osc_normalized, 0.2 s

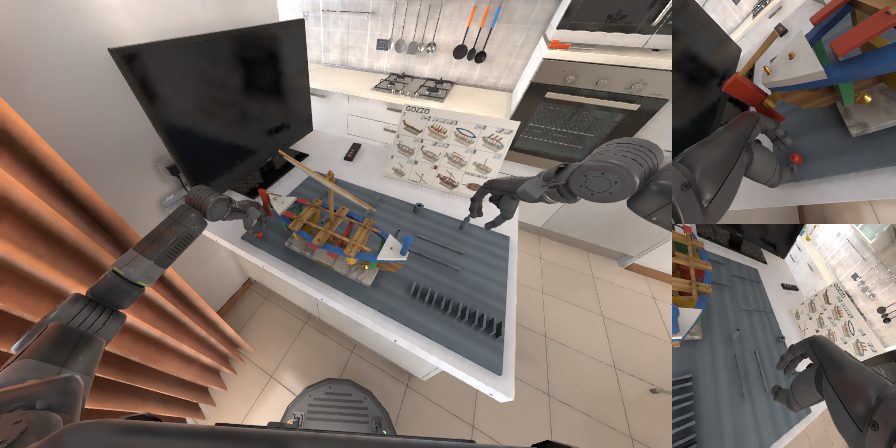R 453 -321 1113, 0 0 -100, 95 31 0, 23, tips 15 28 124, 23 66 125, 6 67 126, -10 40 66, -22 39 59. L 548 285 941, 0 -1 -100, -98 21 0, 25, tips 15 -27 124, 24 -67 126, 7 -67 125, -10 -40 66, -21 -39 59. Base. Head 3 47. Camera 71 3 1486, 68 3 -73, 5 -100 0

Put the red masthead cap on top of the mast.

[0.000, 0.000, 0.000, 0.000, 0.000, 0.000, 0.51, 0.000, 0.000, 0.000, 0.000, 0.000, 0.000, 0.000, 0.000, 0.000, 0.000, 0.000, 0.000, 0.000, 0.000, 0.000, -0.001, 0.004, -0.081, 0.016, 0.002, 0.014, 0.47, 0.000, 0.000, 0.000, 0.000, 0.000, 0.000, 0.000, 0.000, 0.000, 0.000, 0.000, 0.000, 0.000, 0.000, 0.000, 0.000, 0.000, 0.000, 0.000, 0.000]
